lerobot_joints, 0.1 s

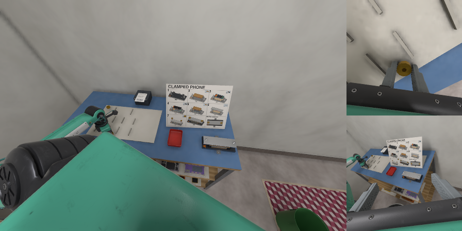R joints 0 63 51 122 -55 90 -11, 379 -405 1373, 44 78 -45, 81 -56 -18, 110. L joints -46 48 35 111 -123 84 -29, 260 608 882, -1 0 -100, -40 -91 0, 29. Torso joints 773. Base. Head 30 50. Camera 118 38 1560, 56 32 -77, 50 -87 0
{"right_j1.pos": -0.3, "right_j2.pos": 62.6, "right_j3.pos": 50.9, "right_j4.pos": 122.4, "right_j5.pos": -54.9, "right_j6.pos": 90.1, "right_j7.pos": -10.9, "right_grip.pos": 100, "left_j1.pos": -45.5, "left_j2.pos": 48.1, "left_j3.pos": 34.9, "left_j4.pos": 110.5, "left_j5.pos": -122.9, "left_j6.pos": 84.3, "left_j7.pos": -29.4, "left_grip.pos": 26, "t1.pos": 772.9, "forward.pos": 0.0, "left.pos": 0.0, "turn_left.pos": 0.0, "pan.pos": 30.0, "tilt.pos": 50.0}

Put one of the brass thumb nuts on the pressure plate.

{"right_j1.pos": -0.3, "right_j2.pos": 62.6, "right_j3.pos": 50.9, "right_j4.pos": 122.4, "right_j5.pos": -54.9, "right_j6.pos": 90.1, "right_j7.pos": -10.9, "right_grip.pos": 100, "left_j1.pos": -45.5, "left_j2.pos": 48.1, "left_j3.pos": 34.8, "left_j4.pos": 110.5, "left_j5.pos": -122.9, "left_j6.pos": 84.3, "left_j7.pos": -29.4, "left_grip.pos": 11, "t1.pos": 772.9, "forward.pos": 0.0, "left.pos": 0.0, "turn_left.pos": 0.0, "pan.pos": 30.0, "tilt.pos": 50.0}
